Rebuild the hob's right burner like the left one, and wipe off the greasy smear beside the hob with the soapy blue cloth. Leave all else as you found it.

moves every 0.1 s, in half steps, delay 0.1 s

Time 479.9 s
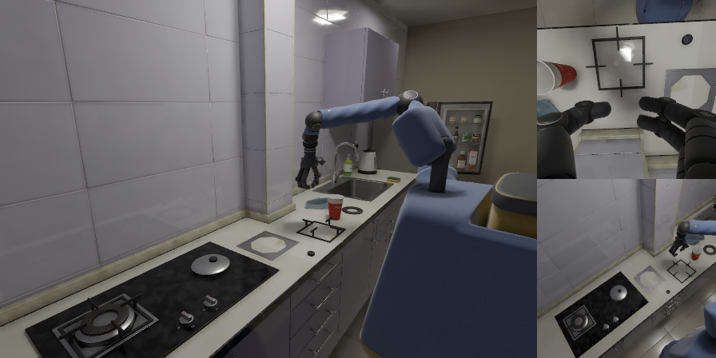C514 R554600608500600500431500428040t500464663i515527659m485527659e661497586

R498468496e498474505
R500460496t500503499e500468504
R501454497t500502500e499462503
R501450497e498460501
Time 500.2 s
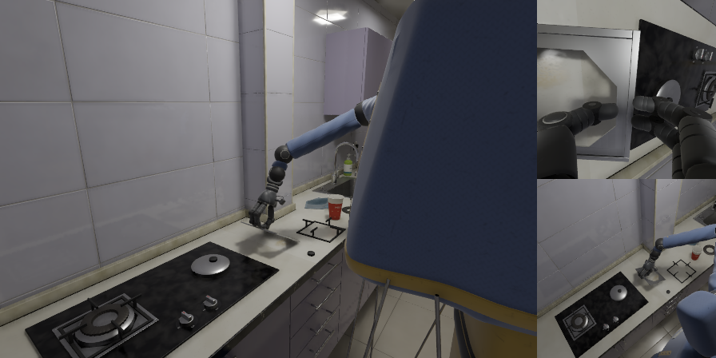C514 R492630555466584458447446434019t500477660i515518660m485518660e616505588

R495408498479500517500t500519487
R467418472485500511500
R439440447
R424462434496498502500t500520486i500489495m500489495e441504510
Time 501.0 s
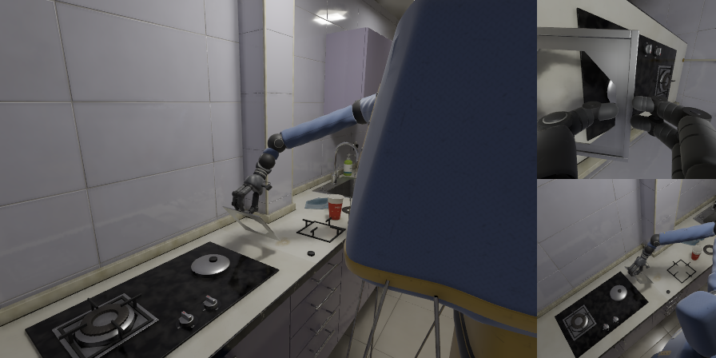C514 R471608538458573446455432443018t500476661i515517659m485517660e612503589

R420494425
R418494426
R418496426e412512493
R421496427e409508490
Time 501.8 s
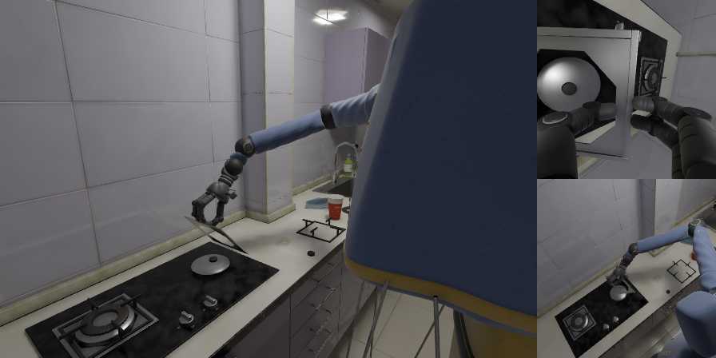C514 R437608508458573446455432443018t500476661i515517660m485517660e574509586

R497522495
hold
hold
hold
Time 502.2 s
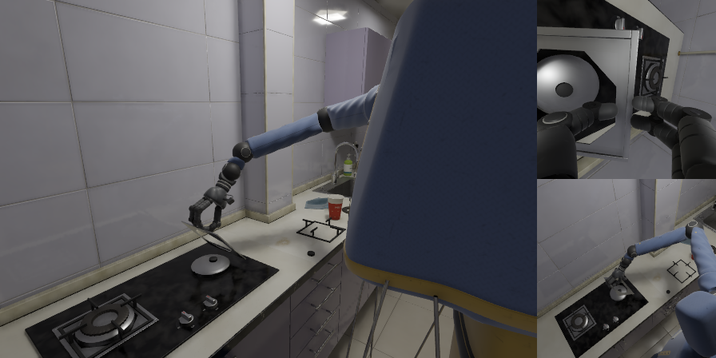C514 R436612507458573446455431443018t500476661i515517660m485517660e571512585

R502518490510500493500
R499542485518500487500
R491558476523500483500e421500478
R483568468528500480500t500521484i500490496m500490496e399494469
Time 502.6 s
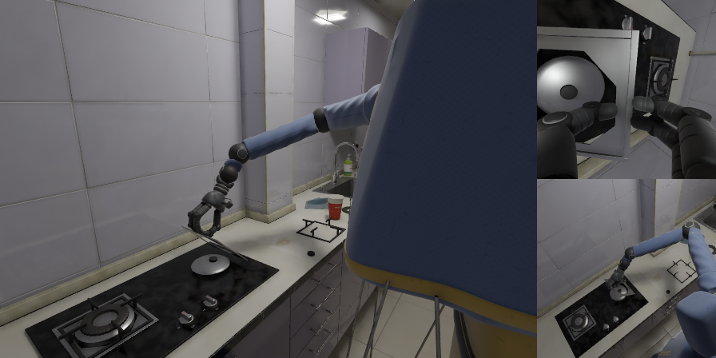C514 R436619506462579452451439438018t500476661i515517660m485517660e566512583

R476572463531500476500e379500456
R476574463531500476500e372504446
R479570466529500477500
R483562473527500478500
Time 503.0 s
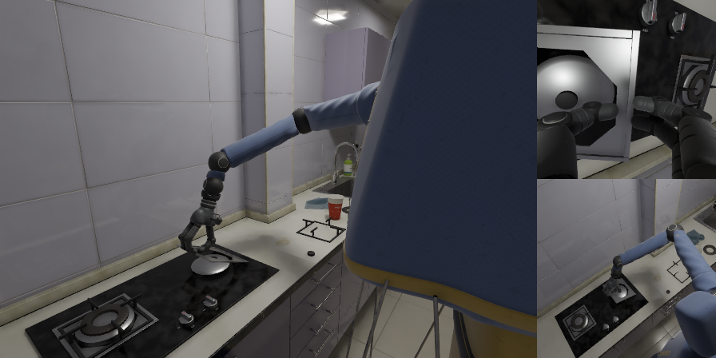C514 R431633500474591467444458428018t500477660i515518660m485518661e542512575

R489550481525500482500
R493536486520500486500
R498528490515500490500i500488494m500488494
R498522492514500491500
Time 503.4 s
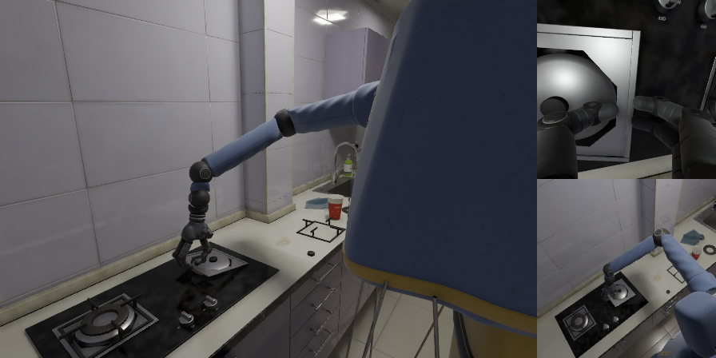C514 R429646496488598484440480423019t500477660i515518661m485518661e523514563

R497520493512502492500
R497518493511500490500e460502468
R500510496e472498478
R500500496504500498500
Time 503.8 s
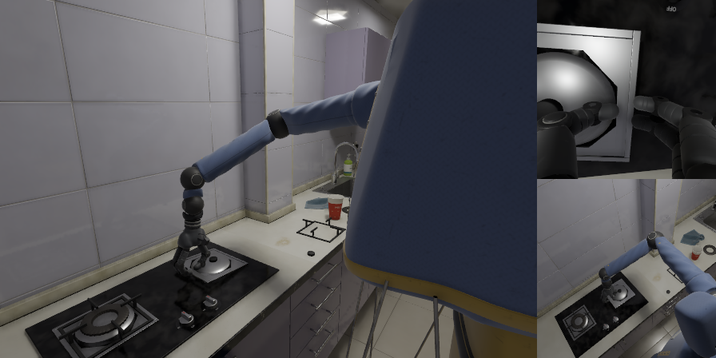C514 R428651495494599491439489422019t500477659i515519661m485519661e514515557

hold
R502500499
Rt500515491i500490496m500490496
Rt500505497i500496499m500496499
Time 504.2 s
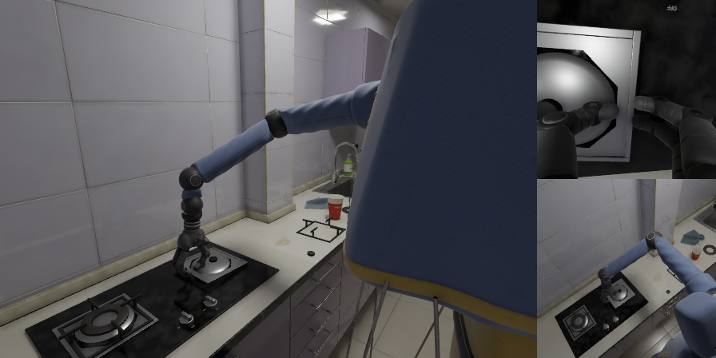C514 R428651495494599492439490422019t500478659i515519661m485519661e513515556

Rt500499500i500501500m500501500
Rt500498500i500502500m500502500
Rt500489501i500511500m500511500
Rt500487503i500511500m500511500
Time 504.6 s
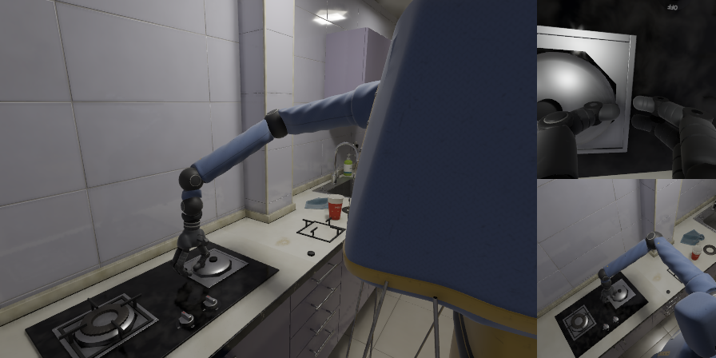C514 R428651496494599492439490422019t500478658i515520661m485520661e513515556

Rt500488502m500508499
Ri500503500
Rt500493502m500501500
Rt500496501
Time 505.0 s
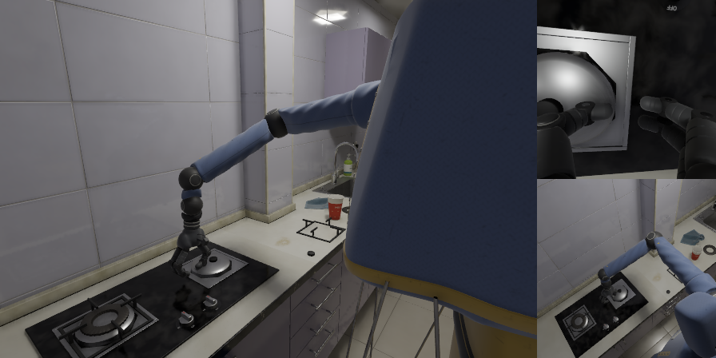C514 R428651496494600492439490422038t500468658i515529661m485529660e513515555

hold
Rt500498502
hold
Rt500499503
hold
R501498497
R501484497t500499502
R504464498t500500502
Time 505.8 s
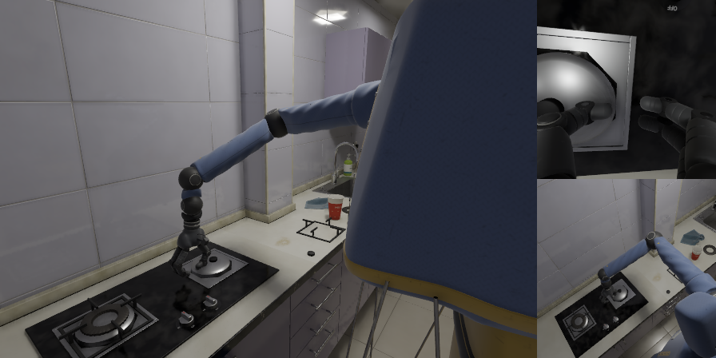C514 R428651496494600493438490422039t500468659i515529661m485529660e513514555

R506442504500500500500t500502500
R517436516502500499500t500502499
R533452542505500496500t500502498e525464524
R551476564507500492500e536472529
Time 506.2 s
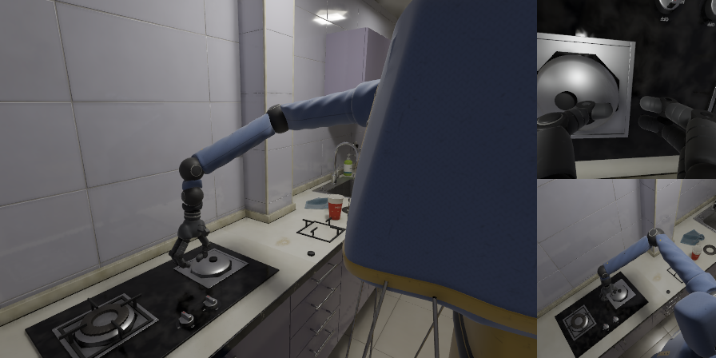C514 R429642497494600493439490422038t500468660i515529661m485529660e516509559

R555490574507500492500e541482531
R551494569508500494500e537488527
R541496554506500495500e524488517
R531494536505500496500e517490512
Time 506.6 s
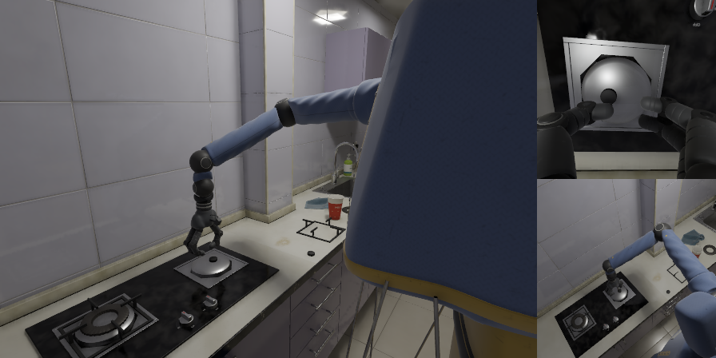C514 R440638513498600498438497421037t500470659i515529661m485529660e524504565

R515494517e510496506
Re500502500
hold
hold
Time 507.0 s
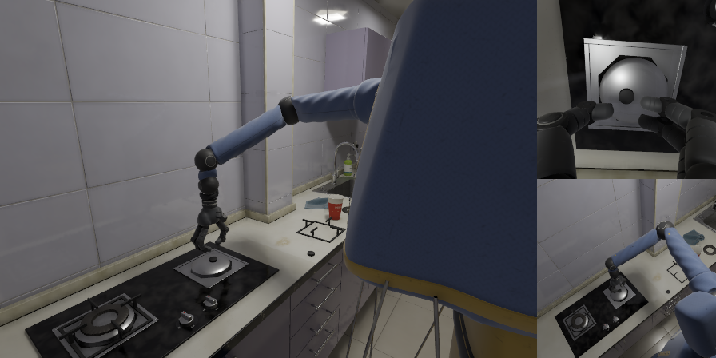C514 R444637518500600500438500421037t500470659i515529661m485529660e527502567

R503520496
R504542494502498499500
R504550494
R501544493
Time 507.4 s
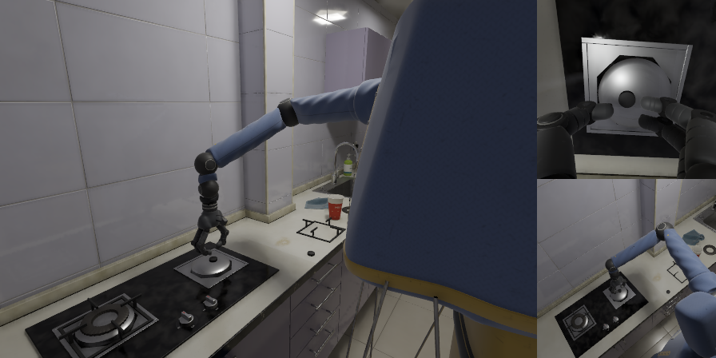C514 R445642518500600500439500421037t500470659i515529661m485529660e526505567

R502540495
R501532497
R502518499
hold
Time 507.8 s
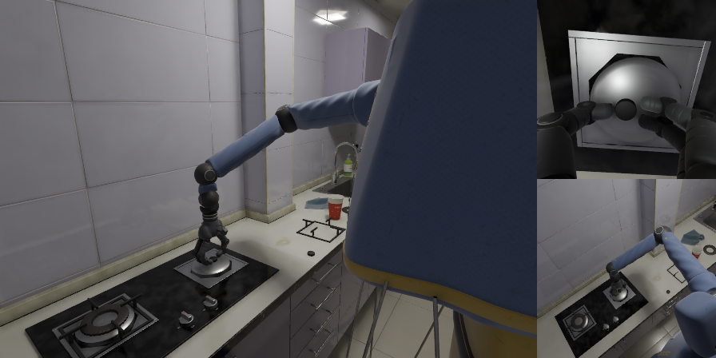C514 R445651517501600500439501421037t500470659i515529660m485529660e524511565

R502502499
Ri500501501
Rt500503501i500497501m500496501
Rt500504500i500496500
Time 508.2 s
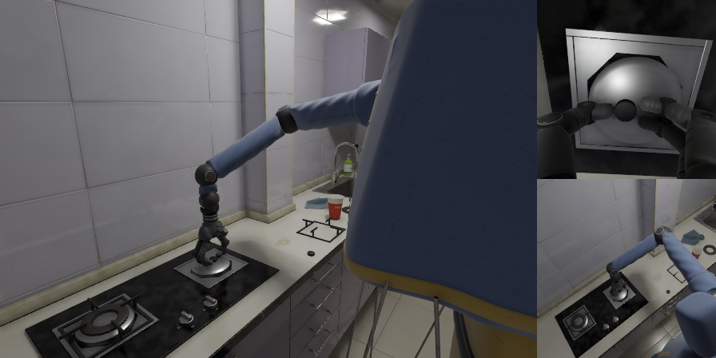C514 R445651517500600500439500421036t500470658i515528660m485529660e525511565

Rt500504500i500496500m500496500
Rt500503500i500496500m500495500
Ri500496501
Rt500503501i500496501m500496501
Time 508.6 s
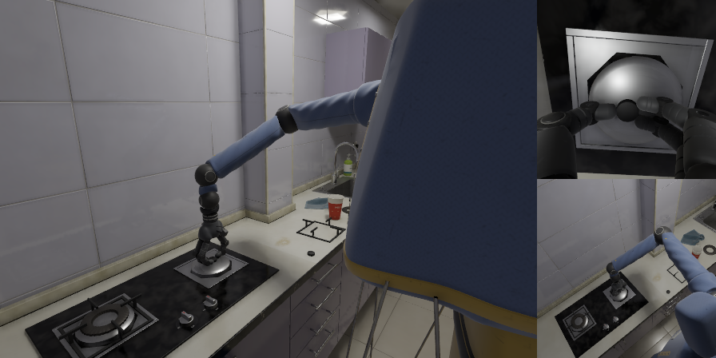C514 R445652518500600500439501421026t500474658i515523659m485523659e525511565

Rt500498501i500496501m500501501
Rt500500499i500499500m500499500
Rt500504497i500497498m500497498
Rt500509496i500495497m500494497
Rt500509496i500494497m500493497
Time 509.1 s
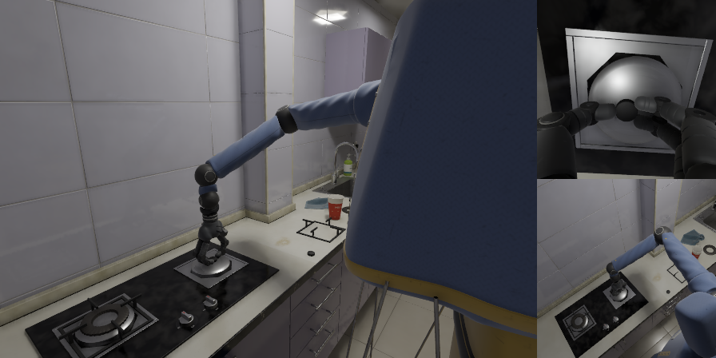C514 R444652517500600500439500421024t500474658i515521659m485521659e525511565

Rt500509497i500493498
hold
hold
R502486499m500492497
R502470499
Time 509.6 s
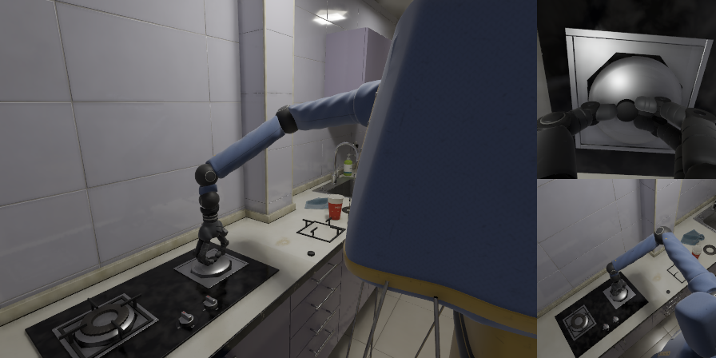C514 R445651517500600500439500421023t500475658i515521660m485522659e525511565

R500452496e499472503
R497442488500498500500e496464502
R478446464500492500500
R455458437500484500500
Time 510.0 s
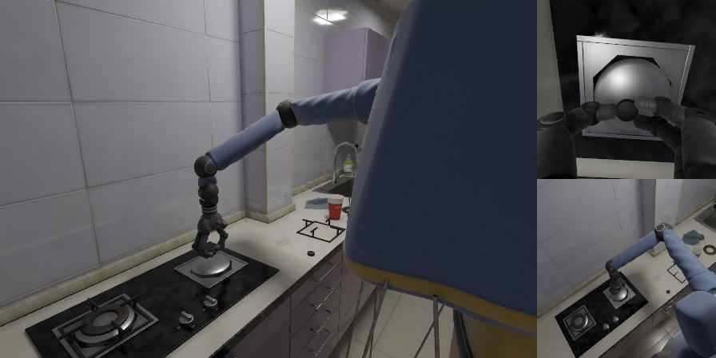C514 R444642516500600500440500420023t500476658i515521660m485522660e525505566

R439472418502480499500
R434480412501478497500e419494437
R433482410499476498500i500492496e419492432
R435480409500476500500e425492431
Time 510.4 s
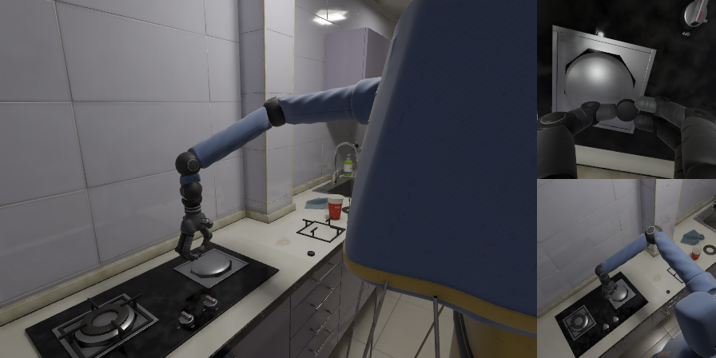C514 R431637499501600500453501412023t500476658i515521660m485522660e511503556

R437482410501478502500e429498430
R437484410501478502500e432498426
R433488410500476500500
R433490410500476500500
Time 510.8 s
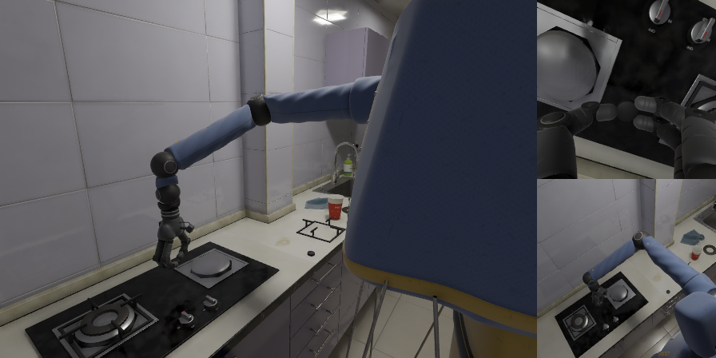C514 R416634481501600501469501405023t500476658i515521660m485522660e496501541

R435496409500478500500
R436500411501478502500e441504409
R435502409499476503500
R435500409499476503500
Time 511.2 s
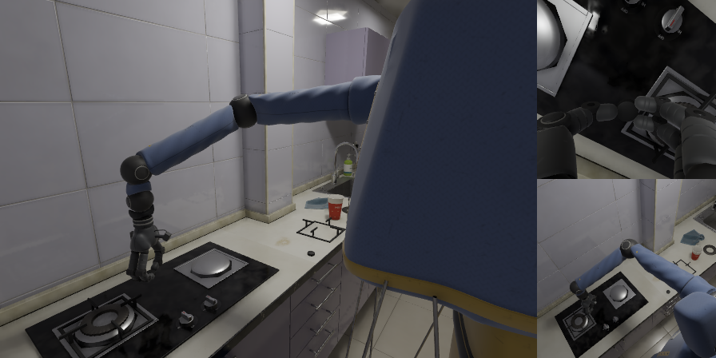C514 R401634461501600501486501401023t500476658i515521660m485522660e482501521

R436504411501476502500
R436504411501478502500
R437504415501478502500e456510384
R444506425501480502500
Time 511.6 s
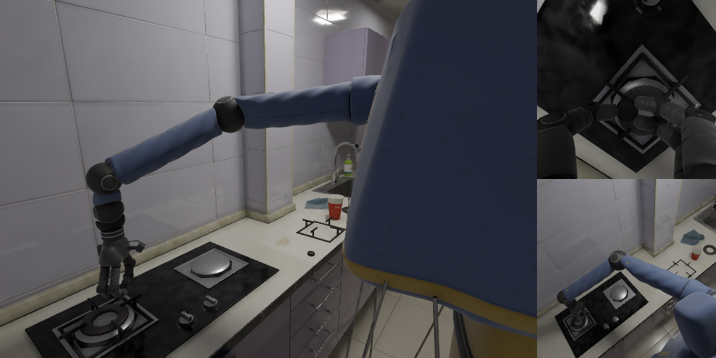C514 R387635442501600500504500400023t500476658i515521660m485522660e471504499

R464518448501486502500
R484530476
R497522493
R502508499
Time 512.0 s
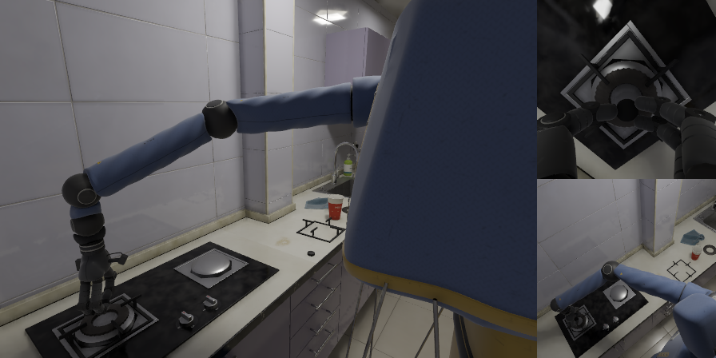C514 R380640433501600501512501401023t500476658i515521660m485522660e466507482

R503498501
hold
R502498499
R500510500
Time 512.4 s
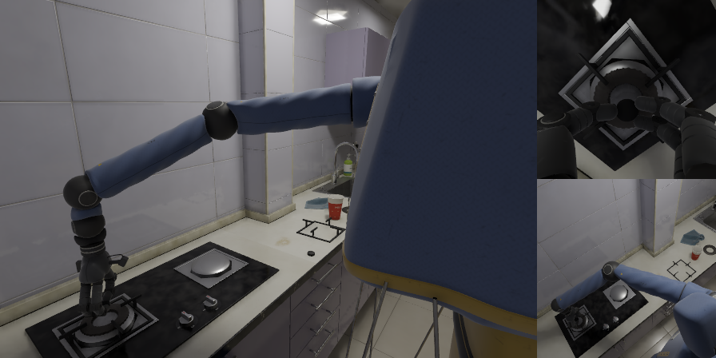C514 R380640433500600501512501401023t500476658i515521660m485522660e466508482

R497524504
R499528503
R500526500
R502524499
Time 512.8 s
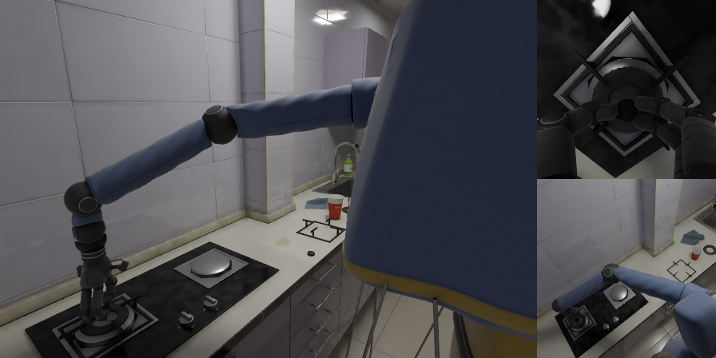C514 R379646434501600501512501401023t500476658i515521660m485522660e466511480

R504520498
R502512499
Rt500508498i500491495m500491496
hold
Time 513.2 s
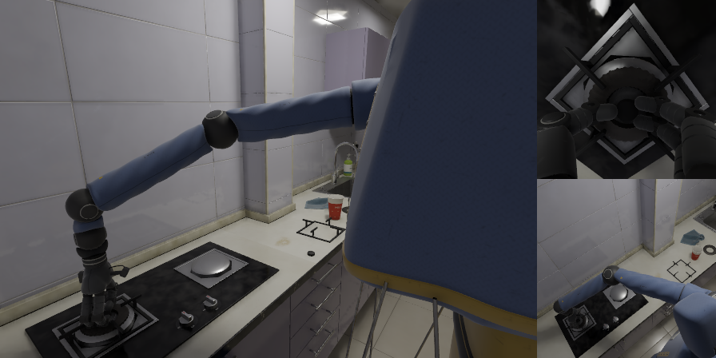C514 R379650434500600501512501401023t500476658i515521660m485522660e466515479

hold
hold
Rt500506497i500494497m500494497
Rt500502499i500498499m500498499
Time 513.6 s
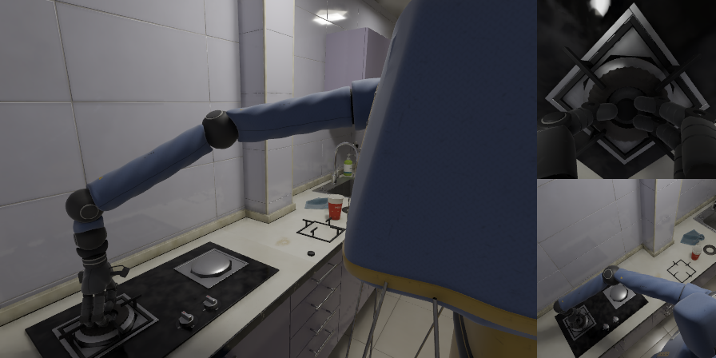C514 R379650434500600501512501401023t500475659i515520659m485521660e466515479

Rt500499500i500501500m500501500
Rt500498500i500503500m500503500
hold
hold
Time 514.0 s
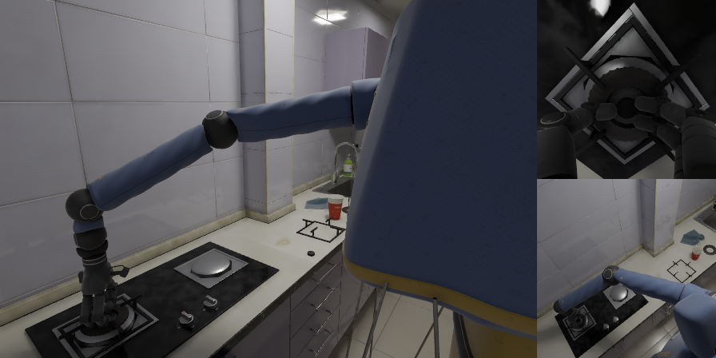C514 R379650434500600501512501401026t500474659i515522659m485523660e466515479

hold
Rt500499500
hold
hold
hold
Rt500499500
hold
R504498498
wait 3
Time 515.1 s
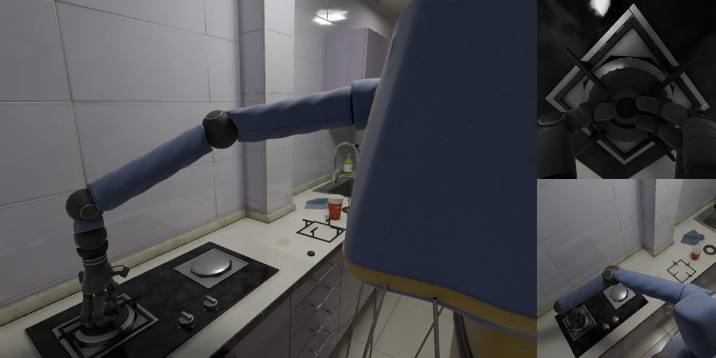C514 R379650434500600501512501401028t500473659i515523660m485524660e466515479

R502480499t500495500i500505500m500504500
R502458499
R504440500t500498500
R512436507500502500500t500501500
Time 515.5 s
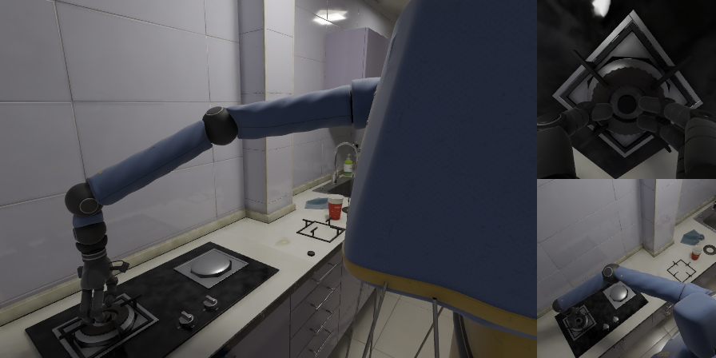C514 R379644434500600501512501401036t500469659i515527660m485527660e466512481

R533450533500508500500e511466557
R558468561499516498500e528474591
R573482578499520498500e537484606
R574486582499522498500e547490608
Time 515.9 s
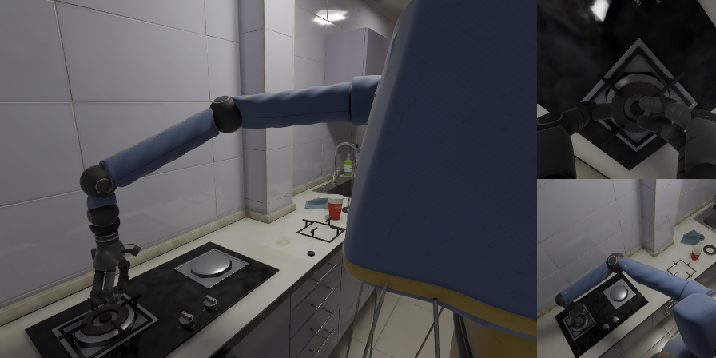C514 R388635444500600501504501400035t500470659i515528660m485528660e469504495

R576490581499522498500e550498605
R577490578499522498500e552500599
R576492577499522498500e556500595
R575490577499520498500e555496587
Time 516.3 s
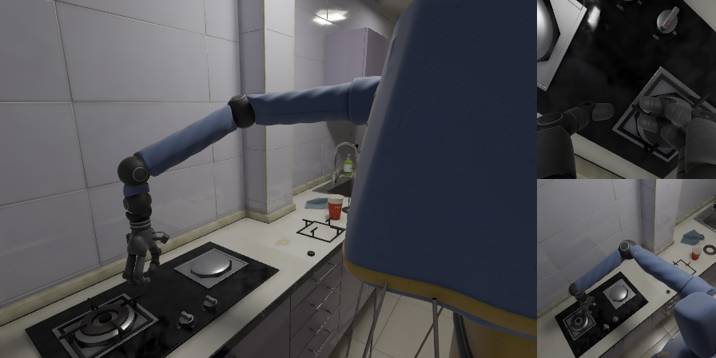C514 R404633461500600500487500401035t500470659i515528660m485528660e480501519

R575490577499520498500
R573488578502522499500
R575490579501522497500
R575490579499522498500e569492576
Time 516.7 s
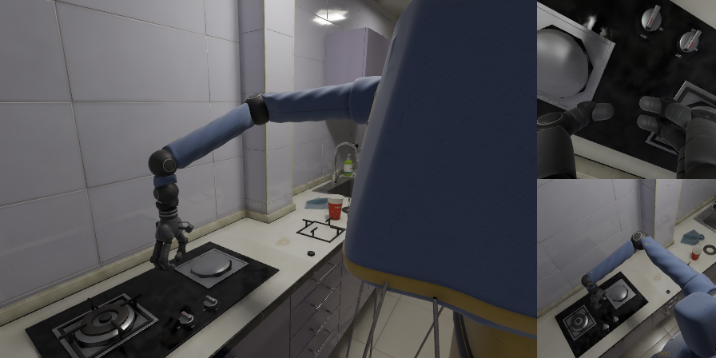C514 R420631479500600500472500404035t500470659i515528660m485528660e494500539

R575490579499522498500
R575488577502520499500
R575490577502520499500
R573490578499522498500e581498563
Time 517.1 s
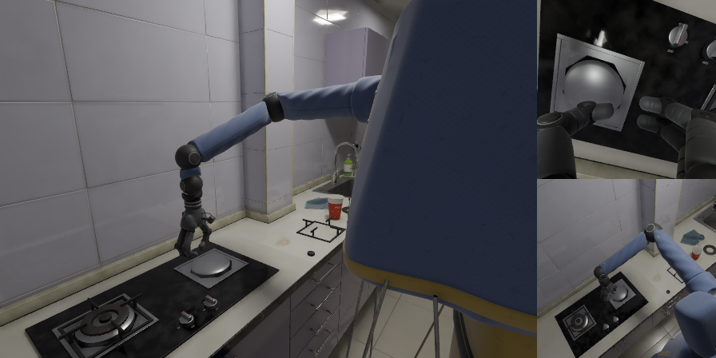C514 R437629496500600501457500410035t500470659i515528660m485528660e511498556

R574490580499522498500e584494560
R575488579500520500500
R575488577500520500500
R576492577501522497500
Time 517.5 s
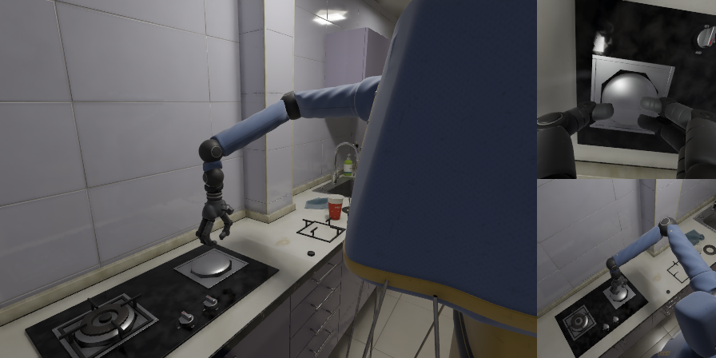C514 R451628512499600500444500417035t500470659i515528660m485528660e530496570

R575490577501522497500
R575488577500522500500e592488540
R575488577500520500500e593484538
R575488577500520500500e596492534
